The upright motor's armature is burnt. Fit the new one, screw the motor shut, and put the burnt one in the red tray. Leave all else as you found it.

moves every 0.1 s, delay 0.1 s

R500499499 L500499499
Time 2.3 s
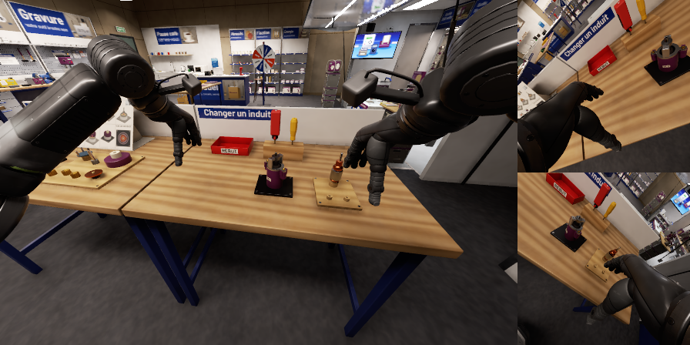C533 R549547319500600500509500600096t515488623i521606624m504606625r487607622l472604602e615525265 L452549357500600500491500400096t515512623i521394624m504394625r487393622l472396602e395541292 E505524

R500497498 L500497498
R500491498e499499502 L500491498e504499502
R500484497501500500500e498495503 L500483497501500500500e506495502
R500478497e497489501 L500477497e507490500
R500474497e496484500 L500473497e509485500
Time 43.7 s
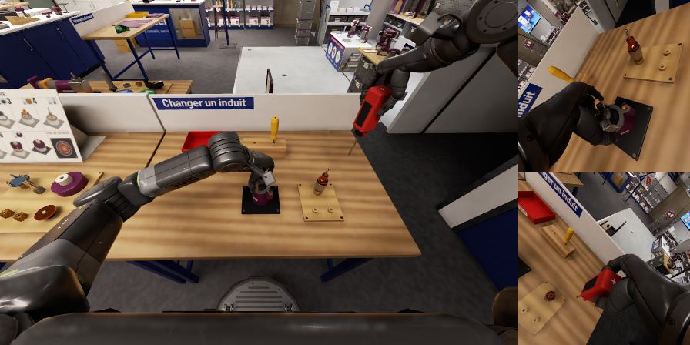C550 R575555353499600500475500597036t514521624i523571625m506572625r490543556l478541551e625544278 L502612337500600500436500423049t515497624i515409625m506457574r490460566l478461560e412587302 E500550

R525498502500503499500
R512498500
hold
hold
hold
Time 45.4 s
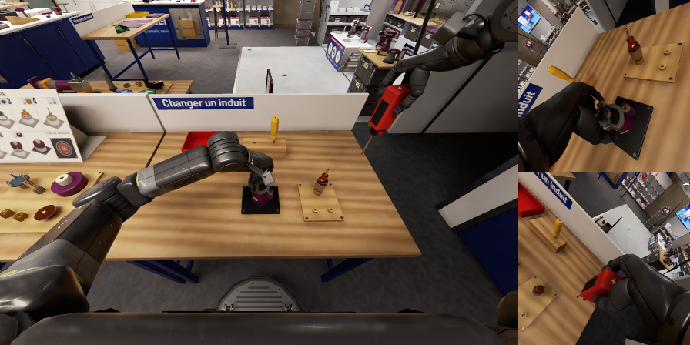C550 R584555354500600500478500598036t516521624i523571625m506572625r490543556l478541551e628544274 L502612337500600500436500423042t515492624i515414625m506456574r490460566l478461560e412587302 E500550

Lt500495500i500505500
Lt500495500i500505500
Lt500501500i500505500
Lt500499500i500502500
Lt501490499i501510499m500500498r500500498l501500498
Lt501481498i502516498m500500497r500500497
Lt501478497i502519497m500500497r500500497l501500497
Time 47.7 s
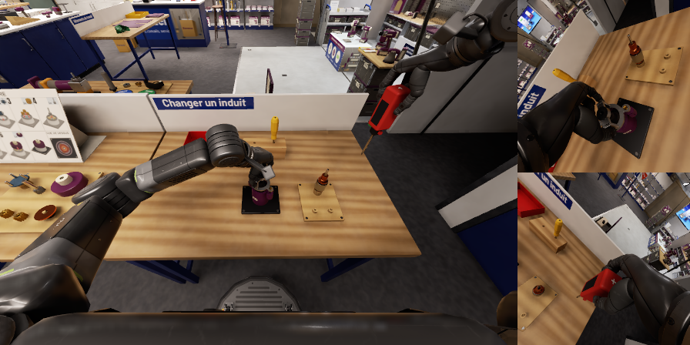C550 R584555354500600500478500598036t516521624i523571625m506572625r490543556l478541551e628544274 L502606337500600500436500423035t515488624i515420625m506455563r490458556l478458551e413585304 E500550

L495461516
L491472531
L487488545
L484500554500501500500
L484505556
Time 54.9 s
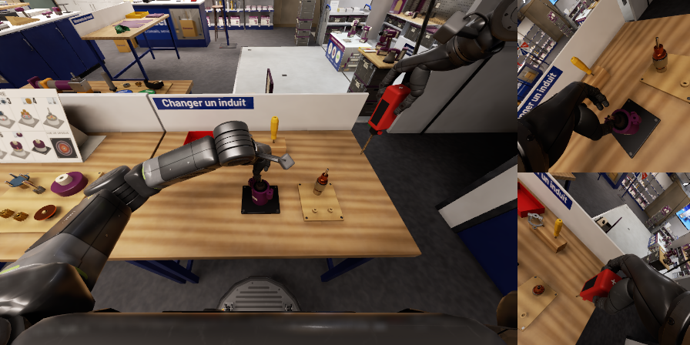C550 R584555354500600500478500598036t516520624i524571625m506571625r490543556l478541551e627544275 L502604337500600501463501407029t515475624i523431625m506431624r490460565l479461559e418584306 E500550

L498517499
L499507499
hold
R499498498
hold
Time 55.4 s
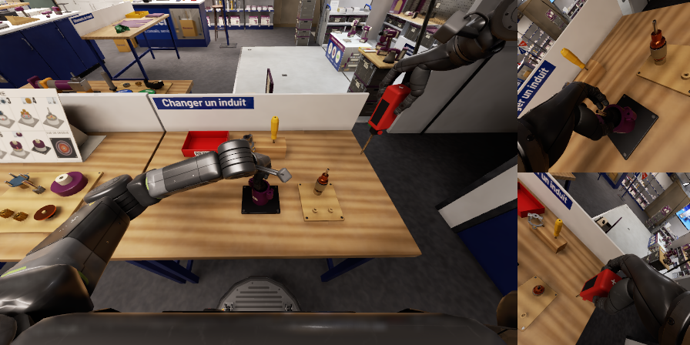C550 R584555354500600500478500598036t516520624i524571625m506571625r490543556l478541551e627544274 L502612337500600500463500407034t515478624i524429625m506429625r490460566l478461560e417588304 E500550

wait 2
Lt500497500i500502500m500503500
Lt500494500i500504500m500505500
L499498499i500504500m500505500
Lt500495500i500505500m500505500
Lt500496500i500505500m500505500
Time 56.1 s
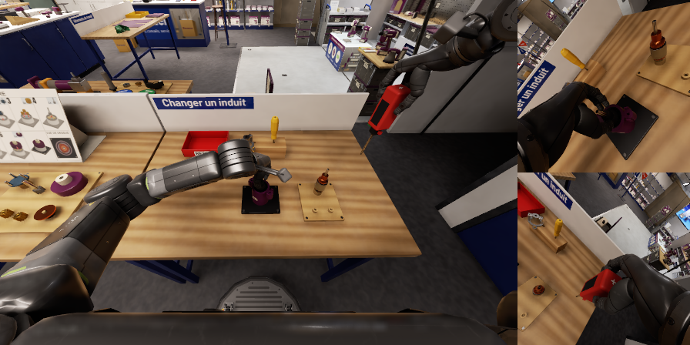C550 R584555354500600500478500598036t516520624i524571625m506571625r490543556l478541551e627544274 L502612337500600500463500407025t515473624i524432625m506433625r490460566l478461560e417588304 E500550

Lt500496500i500505500m500505500
Lt500501500i500505500m500505500
Li500505500m500505500
Li500505500m500500499
Li500505500
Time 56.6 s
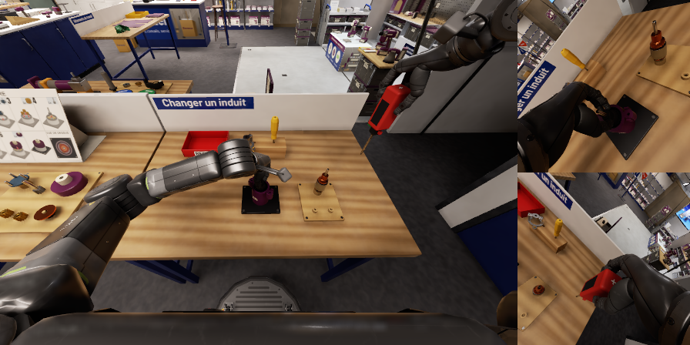C550 R584555354500600500478500598036t516520624i524571625m506571625r490543556l478541551e627544274 L502612337500600500463500407018t515472625i524440625m506440626r490460566l478461560e417587304 E500550

Lt500497500i500501500m500501500
Lt501489498i499503499m500506499r500500499l501500499
Lt501486496i499504498m500507498r500500497l501500497
Lt501486496i499506497m499507497
Lt501485496i499507497m499508497r500500497l501500497
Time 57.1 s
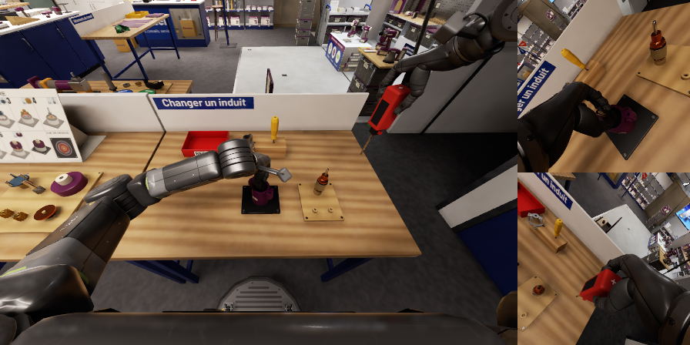C550 R584555354500600500478500598036t516520624i524571625m506571625r490543556l478541551e627544274 L502612337500600500463500407015t515471625i524442626m507440625r490460565l479461558e417587304 E500550

Rt505535488i497483495 Lt501483495i498508497m499509496r500500497l501500497
Lr500500497
Lr500500497l500500498
Lt502483494r500500497l500500498
hold
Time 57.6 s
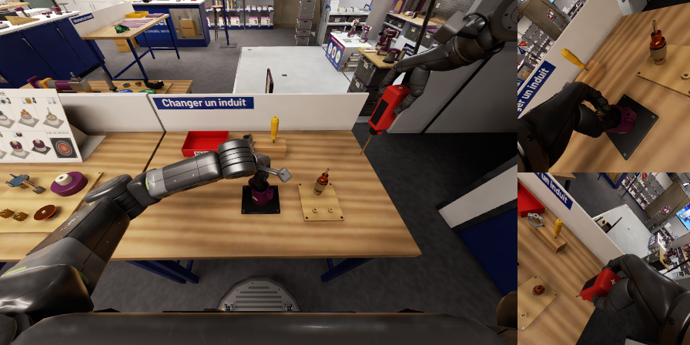C550 R584555354500600500478500598036t518520624i523571625m506571625r490543556l478541551e627544274 L502612337500600500463500407014t515470624i524442625m506441625r491460560l479461554e417588304 E500550

L498495499t502482494i498509497m500510496r500499498l500499498
L498488499t502481494
L499475499t502480493m500511495
Rt501535488m500485495 L499461499t501477492i498511495r499499499l500499499
L499450499m499512494
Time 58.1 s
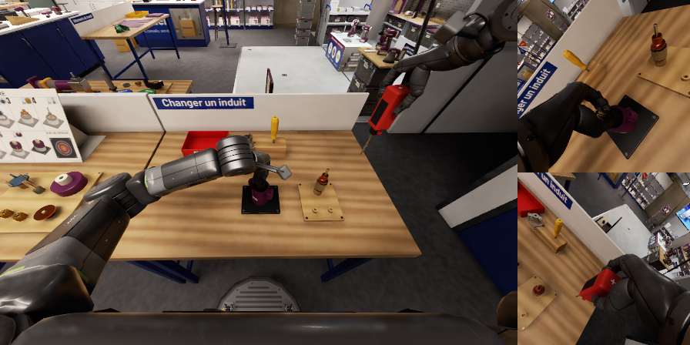C550 R584555354500600500478500598036t518520624i523571625m506571625r490543556l478541551e627544274 L501608337500600500463500407013t516470624i523442625m506441625r491460558l479460552e417586305 E500550

L499442499i498511496r499499499
L493449508r500499499l500499500
L482466523
L470485538500499500500e479487497
L465496544500498499500r500499499e476493493
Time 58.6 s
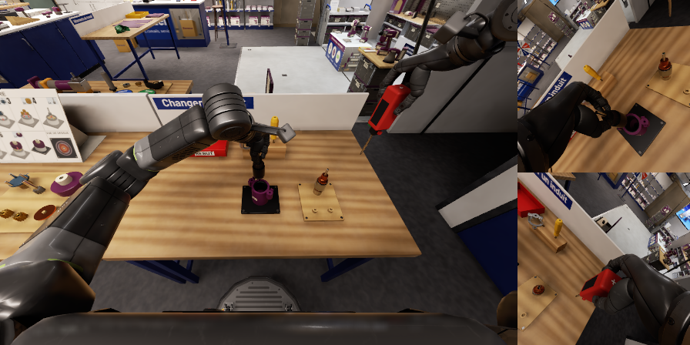C550 R584555354500600500478500598036t517520624i523571625m506571625r490543556l478541551e627544274 L499586341500600500462500407013t515470624i523442625m505441625r490458556l478458551e419574311 E500550

L464502546500496498500e479498492
L465505545500493496500e483502492
L465507544500490495500
L465508545501487494500
L464510545501486493500
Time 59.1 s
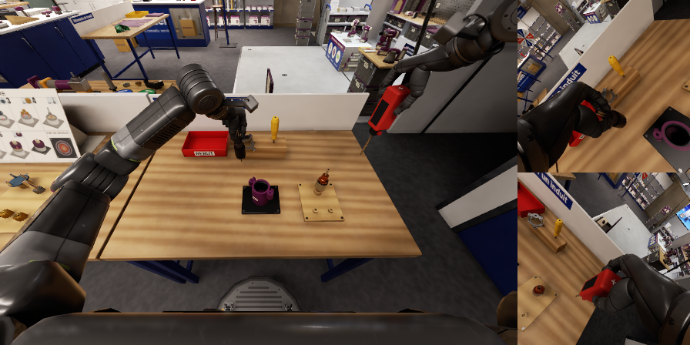C550 R584555354501600500478500598036t517520624i523571625m506571625r490543556l478541551e628544274 L482588364505600499471501404013t515470624i523442625m505441625r490457556l478458551e409573307 E500550

L464511545500485493500
L464511544500485492500
Rt501535488i499483495 L465510544501485492500
L465510545501484493500
L466510544500484493500
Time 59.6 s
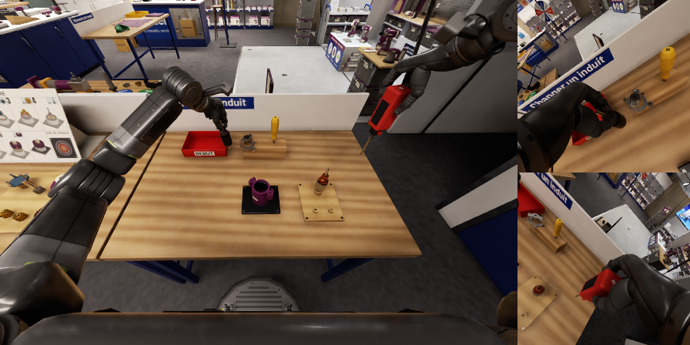C550 R584555354500600500478500598036t517520624i523571625m506571625r490543556l478541551e628544274 L467593385516599501494502400013t515470624i523442625m505441625r490457556l478458551e408576305 E500550

L466509544500485492500
L467509542501485493500
L472507535501487494500
L480504525501491496500
L487501516501494497500
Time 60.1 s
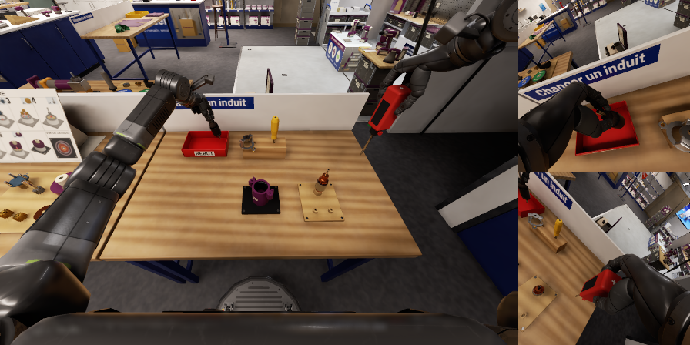C550 R584555354501600500478500598036t515520624i524571625m507571625r490543556l478541551e628544273 L449600409528596506522500402013t515470624i523443625m505441625r490457556l478458551e415573309 E500550

hold
hold
hold
Lt501477492m500512494
L499499499
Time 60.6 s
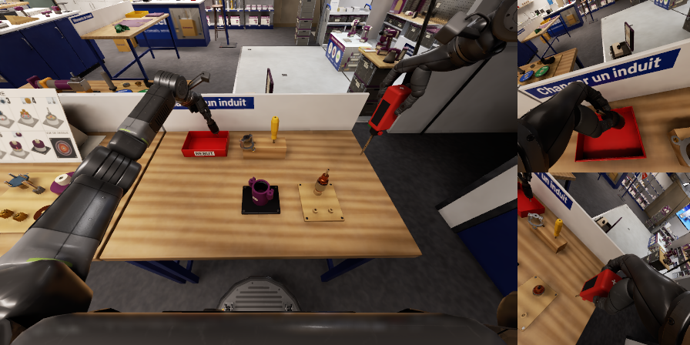C550 R584555354500600500478500598036t515520624i524571625m507571625r490543556l478541551e628544273 L446601413530595508527500404013t515470624i523443625m505441625r490457556l478458551e417571310 E500550

L498508498501500497500
L496518498501500495500
L493528497502500492500e493517492
L492531497503500491500e492518490
L491526496503500490500
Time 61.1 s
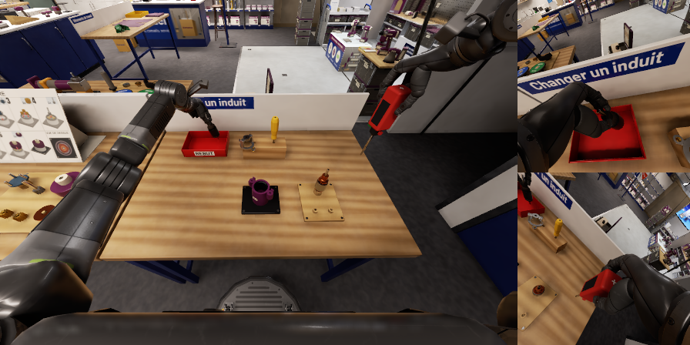C550 R584555354500600500478500598036t515520624i524571625m507571625r490543556l478541551e628544274 L445606413533594509527500404013t514470624i523443625m505441625r490457556l478458551e416576309 E500550

L491516496503500490500
L488510495503500489500
L485512493503500488500
Rt504535488m499484493 L481515493504500486500
L480516493504500484500
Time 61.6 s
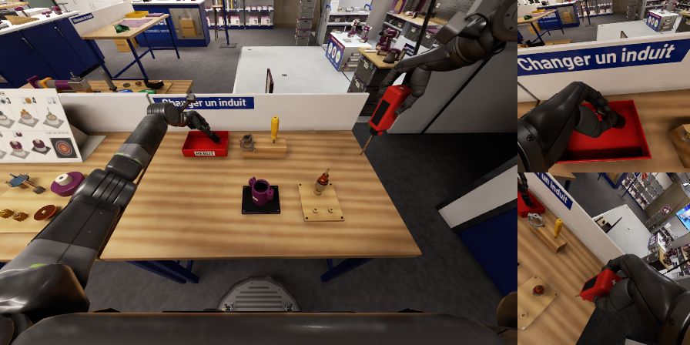C550 R584555354500600500478500598036t515520624i524571625m507571625r490543556l478541551e628544274 L440618412551585514527500404013t514470624i523443625m505441625r490457556l478458551e411583303 E500550

L481515494504500486500
L487510496503500490500i499509496m501513493
L494504497
L499500498t501483495i499507498m500510495
L500499499t501494499i499502500m499504499
